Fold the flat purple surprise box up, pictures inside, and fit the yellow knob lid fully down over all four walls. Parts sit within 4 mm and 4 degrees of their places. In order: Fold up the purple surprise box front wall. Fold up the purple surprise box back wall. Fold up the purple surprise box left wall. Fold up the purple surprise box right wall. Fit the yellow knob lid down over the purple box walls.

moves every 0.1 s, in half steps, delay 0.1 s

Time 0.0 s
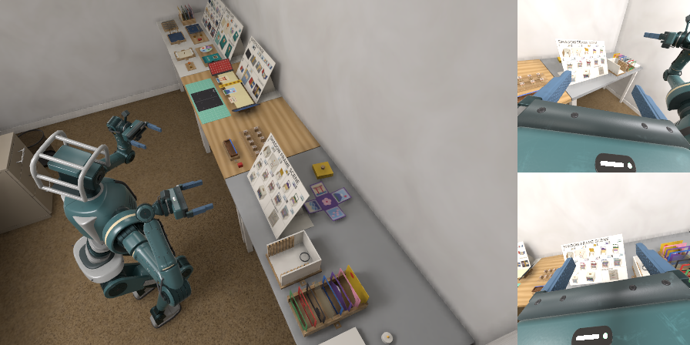C549 R436719419590514542543499410110e406769351 L358738516591512460459501409110e287801556

hold
R500498500 L500498500
R500490500e500490500 L500490500e500490500
R500480500e500480500 L500480500e500480500
R500470500e500470500 L500470500e500470498
R500462500e500462500 L500462500e500462498
R500454500e500454500 L500454500e500454500
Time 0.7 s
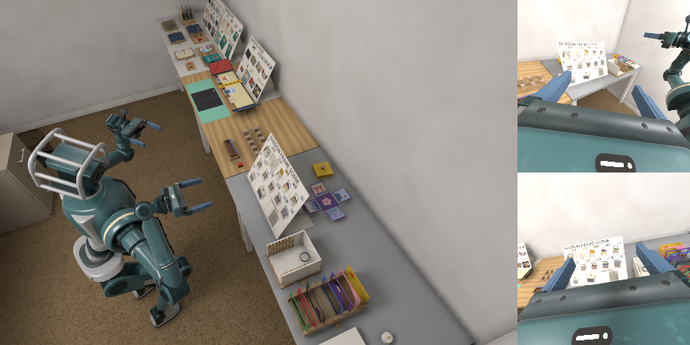C549 R436715420590514542543499410110e406765351 L358733516591512460459501409110e288796556

R500448500e500448500 L500448500e503448504
R500448500e500446498 L500448500e503446506
R500454500e500452498 L500454500e503454504
R500460500e500462500 L500460500e500462500
R500460500e500462500 L500462500e500462498
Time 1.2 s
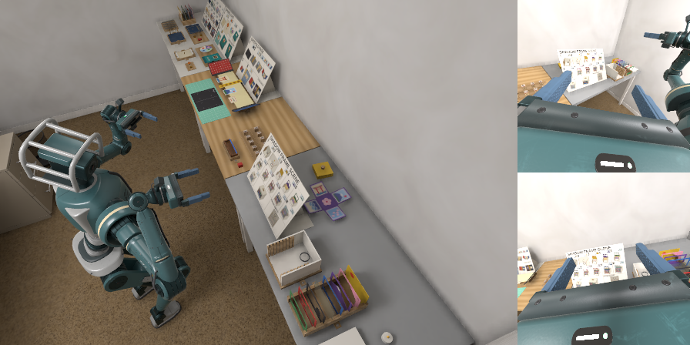C549 R436701420590514542543499410110e406751351 L358720516591512460459501409110e288783557

R500460500e500460500 L500460500e500460500
R500460500e500460500 L500460500e500460500
R500462500e500464500 L500462500e500462498
R500460500e500460500 L500460500e498460498
R500458500e500458500 L500458500e500458500
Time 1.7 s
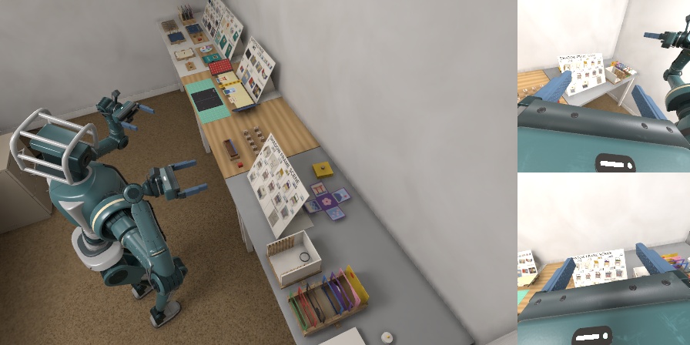C549 R436690420590514542543499410110e406740351 L358709516591512460459501409110e288772557

R500460500e500460500 L500460500e500460500
R500458500e500458500 L500458500e500458500
R500458500e500458500 L500458500e500458500
R500458500e500458500 L500458500e500458500
R500460500e500460500 L500460500e500460500
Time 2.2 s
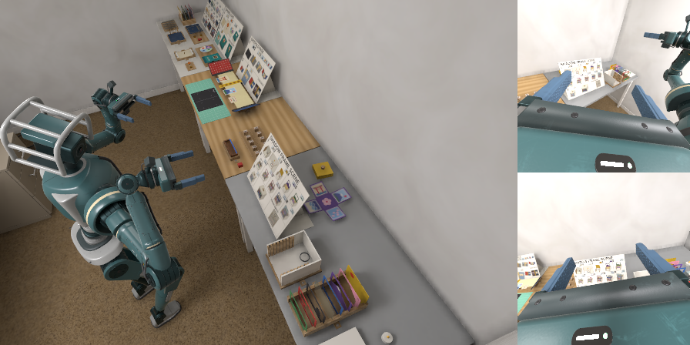C549 R436679420590514542543499410110e406729351 L358698516591512460459501409110e288761557

R500462500e500462500 L500460500e500462500
R500460500e500460500 L500460500e500460500
R500460500e500462500 L500460500e500460500
R500458500e500460500 L500460500e500460500
R500460500e500462500 L500460500e498460500
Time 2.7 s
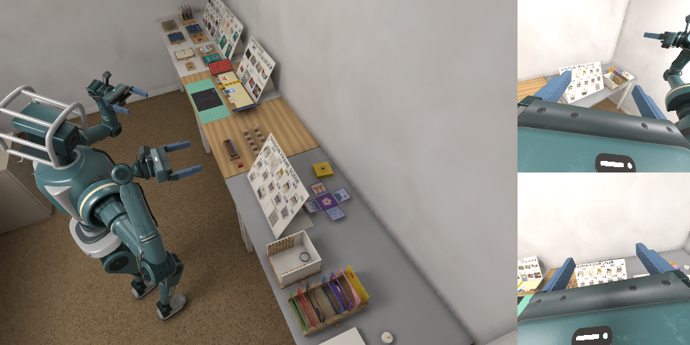C549 R436668420590514542543499410110e406718351 L358687516591512460459501409110e288750557

R500464500e500464502 L500464500e498464498
R500472500e500474502 L500472500e495472495
R500480500e500482502 L500480500e495480495
R500490500
L500498500
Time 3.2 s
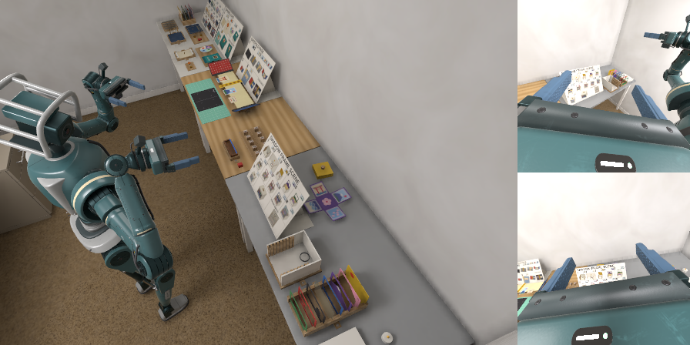C549 R436659419590514542543499410110e406709351 L358678516591512460459501409110e287741556

hold
hold
hold
hold
B503497498
B507493494
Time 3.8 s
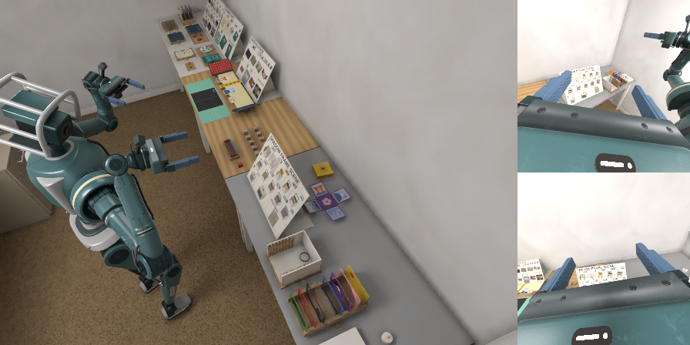C549 R436659420590514542543499410110e406709351 L358678516591512460459501409110e287741556

B512488490
B516484486
B521480483
B524476480
B527473477
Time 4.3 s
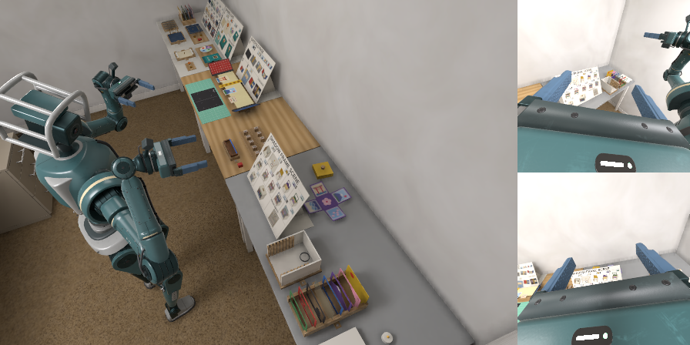C549 R445659414591514539539499408110e412709347 L370678513589512456456501410110e302741556

B530470474
B533467472
B535465471
B537463470
B538462468
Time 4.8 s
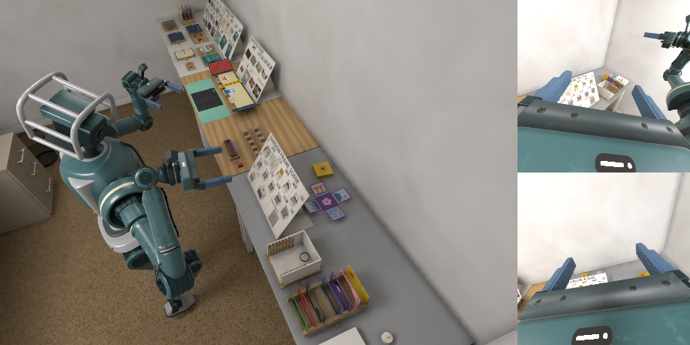C549 R466659398595514529530499405110e426709335 L402678504584512447447501415110e337741554

B538461467
B538461468
B537462468
B536463469
B535464470
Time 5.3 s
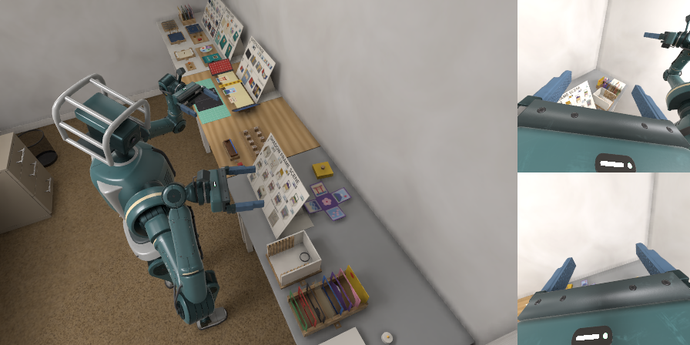C549 R489659376597514518518499402110e442709318 L438678490577512438437501422110e381741547

B534466472
B532469473
B529471476
B525474479
B521478482
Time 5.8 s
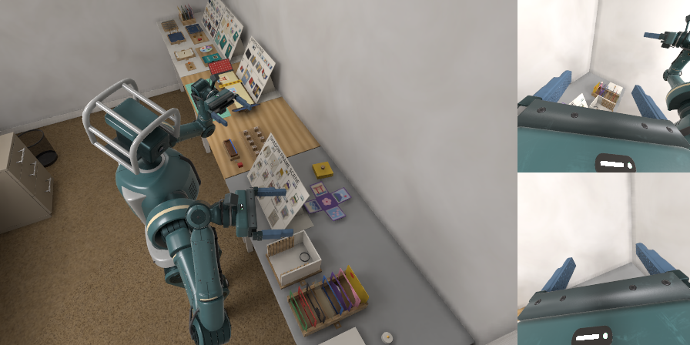C549 R507659356599514507508499400110e454709303 L468678473570512430429501429110e417741537

B517483485
B514487488
B510491492
hold
hold
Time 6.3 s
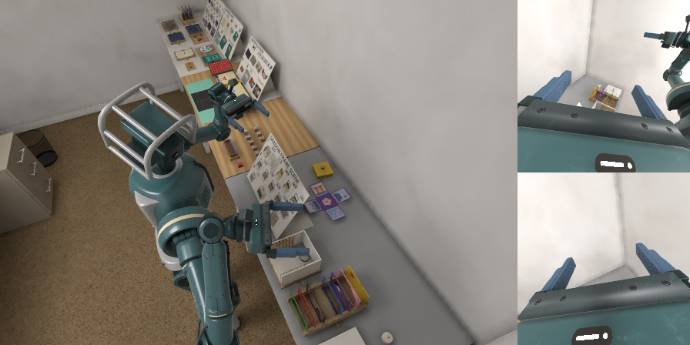C549 R515659344599514502502499400110e459709294 L483678464566512426426501433110e434741530

B500500499
B502499498
B503497498
B503497498
B503496498
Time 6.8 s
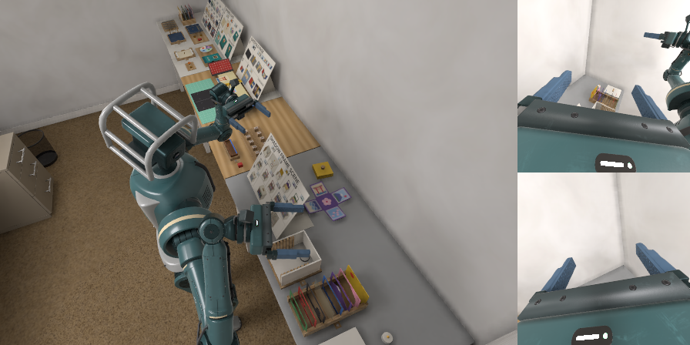C549 R516659344599514502502499400110e460709294 L483678463566512426425501434110e436741529

B504496497
B505496496
B505495496
B505495495
B506494495
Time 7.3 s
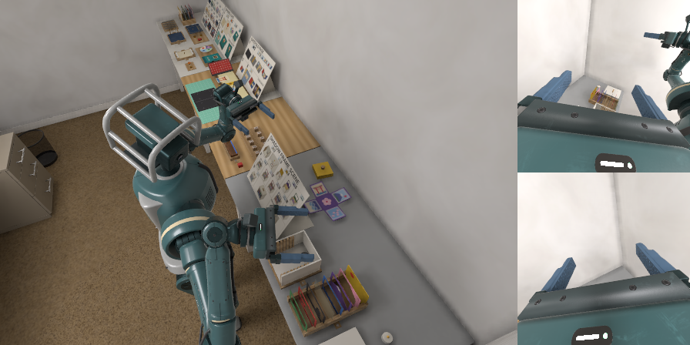C549 R517659341599514501501499400110e461709292 L487678461565512425425501434110e440741528

B507494495
B507493495
B507493494
B507493493
B507493493
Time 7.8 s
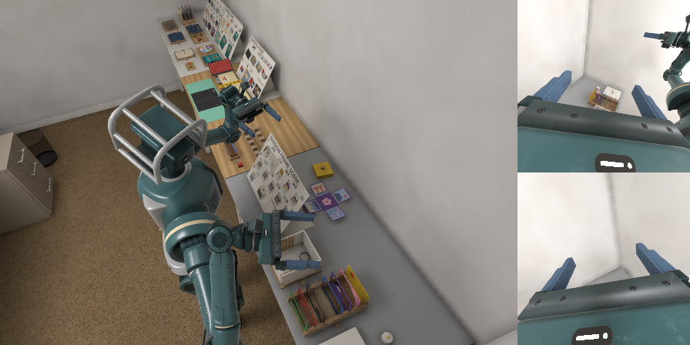C549 R520659336599514499499499400110e463709288 L492678457564512424423501436110e447741525

B508493494
B508492494
B508492494
B507493494
B508493494
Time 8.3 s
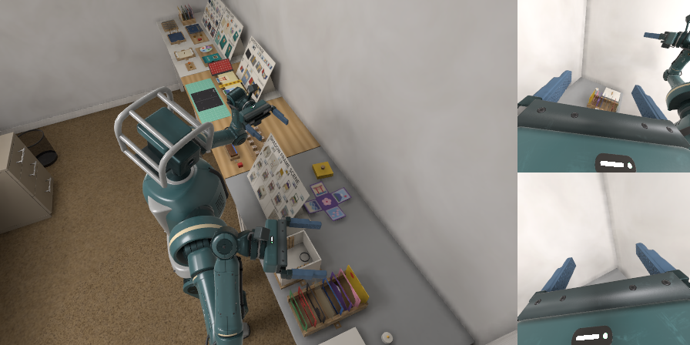C549 R524659331599514496496499400110e465709284 L498678452562512422422501438110e455741521

B507493494
B507493494
B507493494
B507493494
B506494495
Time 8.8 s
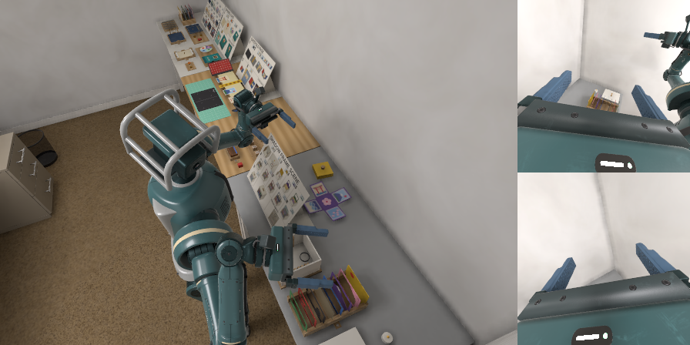C549 R526659326599514494494499400110e467709280 L504678448560512421420501440110e462741517

B506495495
B505495495
B505495496
B504496497
B504497497
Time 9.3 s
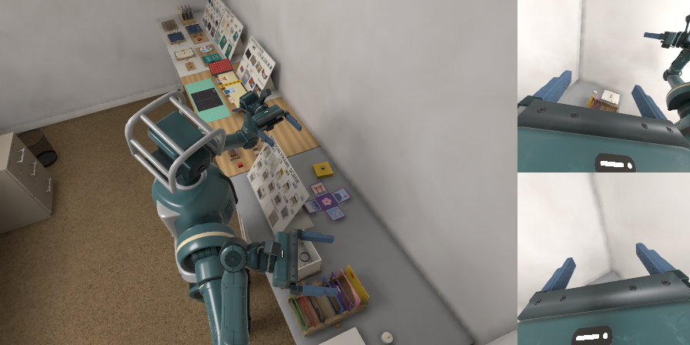C549 R529659322599514492492499400110e468709277 L509678444559512420419501441110e468741514

B503497497
B502497498
B502498499
hold
hold
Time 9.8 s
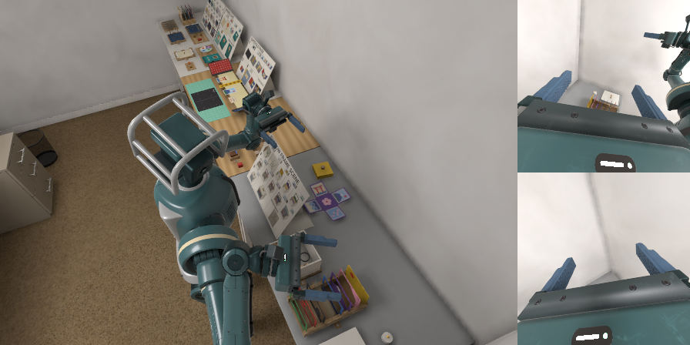C549 R530659319599514491491499400110e469709276 L511678442558512419419501442110e470741513

hold
hold
hold
hold
hold
hold
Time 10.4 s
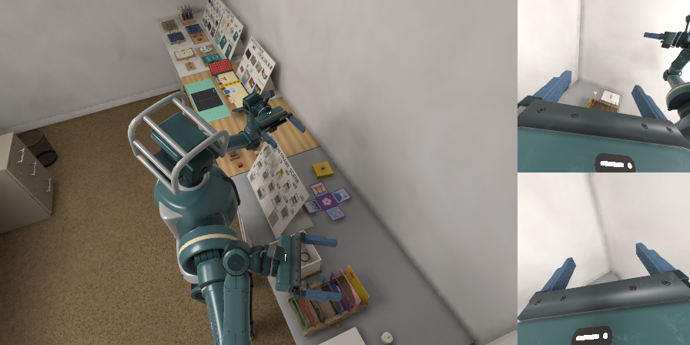C549 R530659320599514491491499400110e469709276 L511678442558512419419501442110e471741513

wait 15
B500498499
B501491496
B502482492
B503476488
B503474487
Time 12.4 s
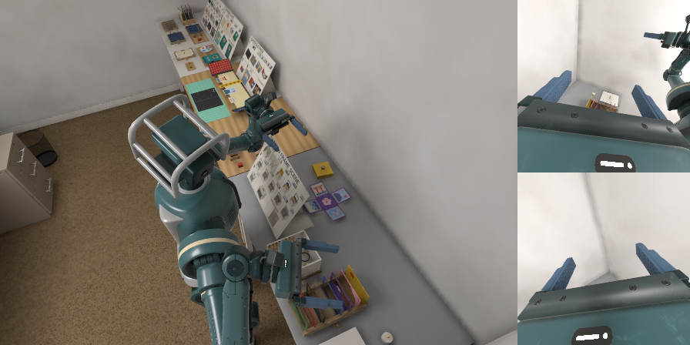C549 R530659313599514489489499401110e469709272 L513678436557512418418501443110e473741509

B503478489
B502486494
hold
hold
hold
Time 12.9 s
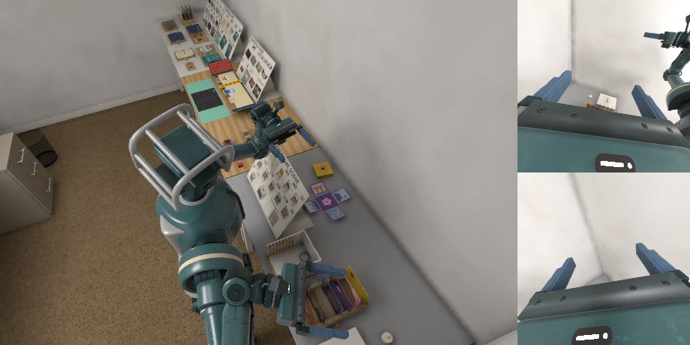C549 R531659302598514487487499401110e468709261 L517678426554512417416501445110e480741498

hold
hold
hold
hold
hold
R500508500e500506500 L500506500e500506500
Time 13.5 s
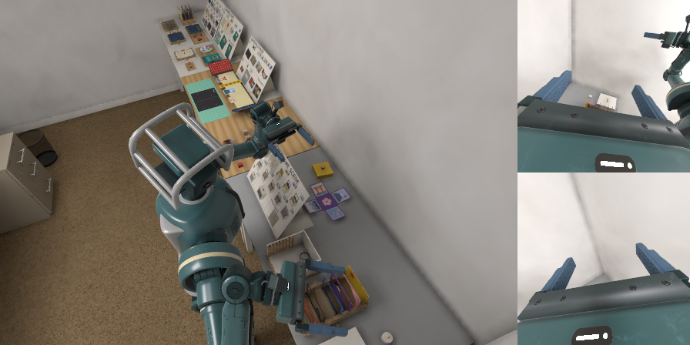C549 R530659303598514487487499401110e468709262 L517678426554512417416501445110e479741498

R500522500e500522500 L500522500e500522500
R500536500e500536500 L500536500e500536500
R500542500e500542500 L500542500e500542500
R500540500e500540500 L500540500e502540500
R500528500e500528500 L500528500e502530500
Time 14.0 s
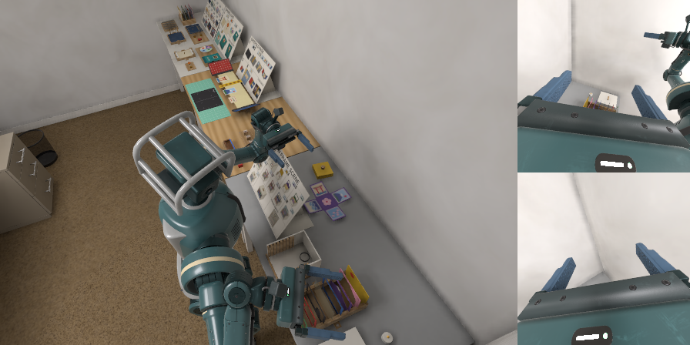C549 R530667303598514487487499401110e468716262 L517686426554512417416501445110e479748498

R500512500 L500512500e502512500
hold
hold
hold
hold
Le486490521
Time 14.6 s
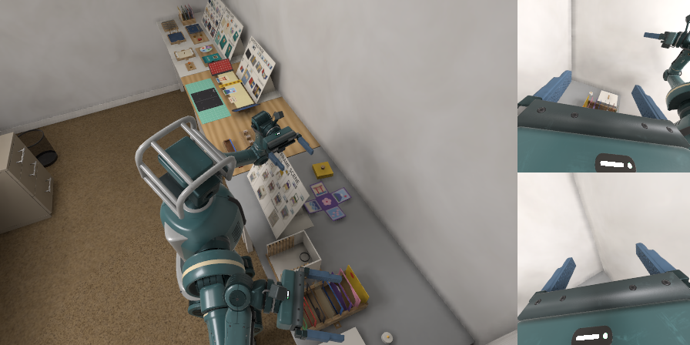C549 R530670303598514487487499401110e468720262 L517689426554512417416501445110e479752498

Le465472551
Le450458568
Le444452568
L500498500e446446559
Le448444550
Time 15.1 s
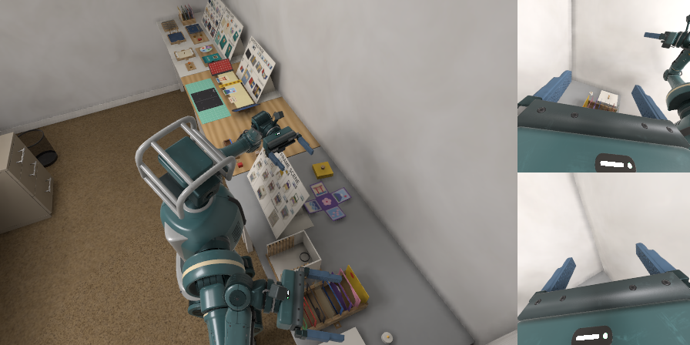C549 R530670303598514487487499401110e468720262 L517689426554512417416501445110e470744511

Le446444547
Le450442538
Le457444529
Le458446524
L500500498e463450519
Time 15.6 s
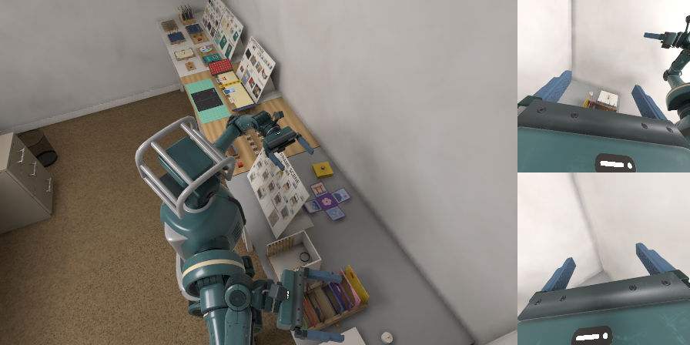C549 R530670303598514487487499401110e468720262 L517689426554512417416501445110e457728522

Le468454514
Le470456512
Le473460509
Re500498500 L498500500502500498500e477466506
Le478470504
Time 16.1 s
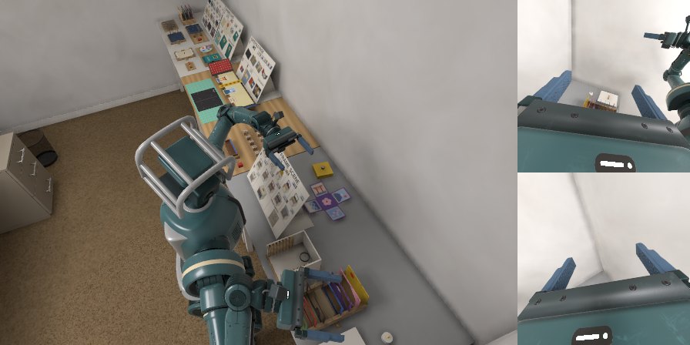C549 R530670303598514487487499401110e468720262 L517689426554512417416501445110e448716526

L500500500500500500500e482472501
Le484472501
hold
L500498502
hold
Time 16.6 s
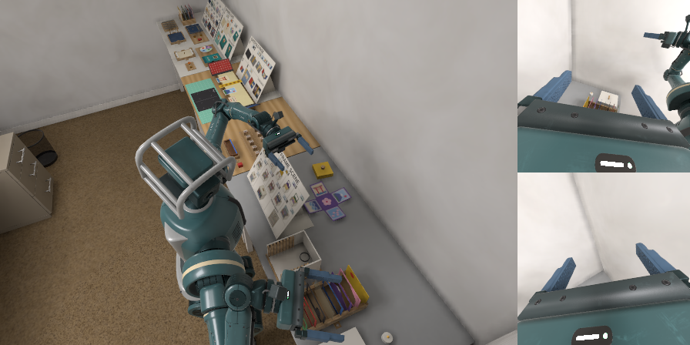C549 R530670303598514487487499401110e468720262 L517689426555512417416501445110e443709527

hold
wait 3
Re513504504
hold
Re515506503
Re519508505
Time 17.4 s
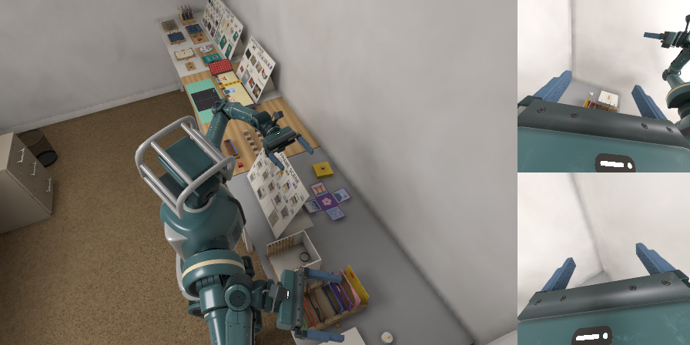C549 R530670303598513487487499401110e469720262 L517689426554512417416501445110e443709527

Re520504507
Re520504507
Re520506507
R500498500e524506508
Re520504507
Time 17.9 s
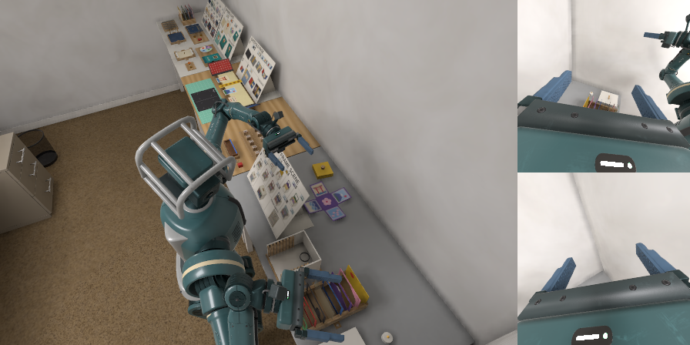C549 R530670303598514487487499401110e475722264 L517689426554512417416501445110e443709527

hold
hold
hold
hold
R530526517505498505460 L509520504502496510460
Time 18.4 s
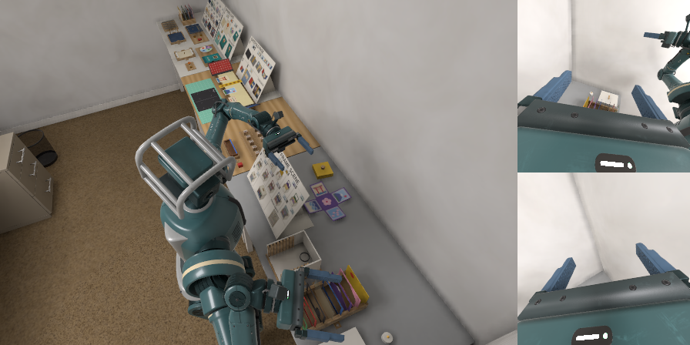C549 R530670303598514487487499401110e477722265 L517689426554512417416501445110e443709527

R560554536510494512460 L518540511504490522460e498488498
R575572551515492517460 L528552517505488528460e500488498
R570576558516492519460 L526556520508486529460e506494497
R553562553513494516460 L519548515507488525460
R536544540510496510460e491466494 L514534512503492518460
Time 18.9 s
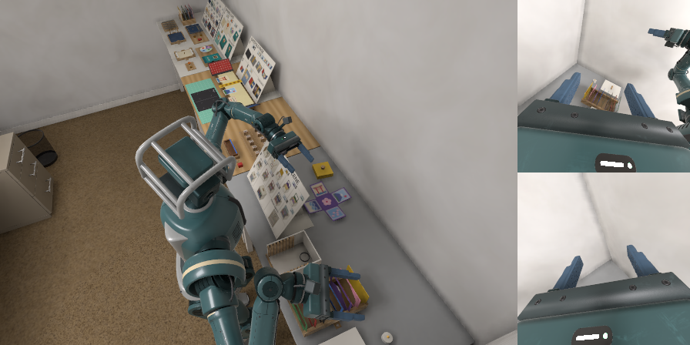C549 R546686314596528494491509401076e476722264 L522700430558528423423487437076e443708527

R533546545510496510460e548512517 L515538514503492518460
R543560565513492514460e589544538 L521552516504490524460
R550572582515492517460e597548551 L526562520508488529460
R546578591516494519460 L524566522508486531460
R538580597515492517465 L522568522508486531465
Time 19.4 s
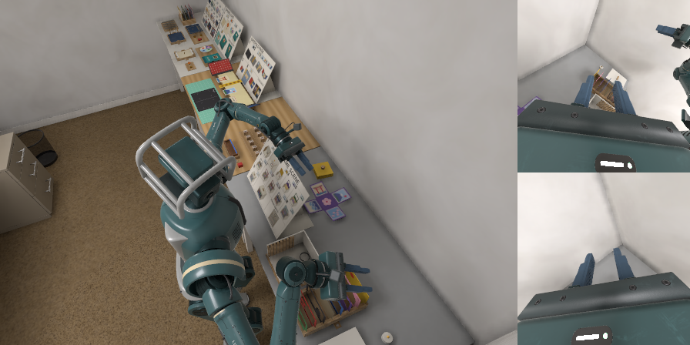C549 R558702331591541502494520402031e489725271 L527714434557544430434474430031e446708526

R535578599517492517500 L522570522506486529500
R531578602518494519500 L522572522506486529500
R528578605516494519500 L522570522508486529500
R522576604515492517500 L521568523508486529500
R518574605517492517500 L519568523508486529500
